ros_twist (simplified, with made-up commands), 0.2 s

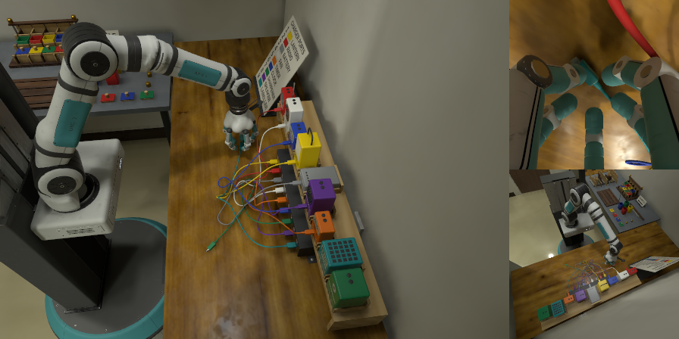R 572 188 33, 1 -4 -100, -26 -97 4, 33, tips 0 -25 147, 23 -7 147, 14 20 147, -14 20 147, -23 -7 146. Base. Camera 509 -632 906, 9 62 -78, 99 -13 1

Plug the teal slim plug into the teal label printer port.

twist: {linear: {x: -0.001, y: -0.004, z: -0.024}, angular: {x: 0.00, y: 0.00, z: 0.00}}
gripper: {position: 0.034}
thumb: {thumb_x: 0.000, thumb_y: 0.000, thumb_z: 0.000}
index: {index_x: 0.000, index_y: 0.000, index_z: 0.000}
middle: {middle_x: 0.000, middle_y: 0.000, middle_z: 0.000}
ring: {ring_x: 0.000, ring_y: 0.000, ring_z: 0.000}
little: {little_x: 0.000, little_y: 0.000, little_z: 0.000}
cmd_vel: {linear: {x: 0.000, y: 0.000}, angular: {z: 0.00}}
